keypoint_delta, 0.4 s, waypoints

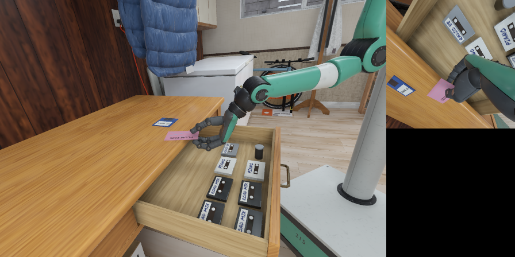R -15 312 622, -98 18 9, 18 98 -2, 18, tips 22 39 153, 30 77 155, 6 77 155. Camera 434, -4 41 91, 100 9 0

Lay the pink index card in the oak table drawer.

R503501504502508500498488501t501508498i500493498m500497499
